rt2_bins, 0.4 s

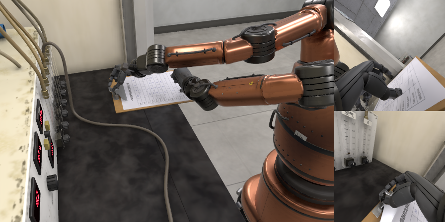R 755 -266 36, 58 0 -81, 20 -97 14, 10, tips 13 23 104, 13 55 105, 5 37 62, -8 34 56. L 529 -207 44, 6 -64 -76, -9 76 -65, 27, tips 13 -12 105, 13 -67 105, 5 -37 62, -9 -34 55. Camera 834 647 597, -23 -77 -60, -96 29 0

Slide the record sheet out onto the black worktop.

0 129 128 119 128 128 128 224 128 128 128 128 128 128 128 128 128 128 128 128 128 128 123 128 128 128 168 128 128 128 128 128 128 128 128 128 128 128 128
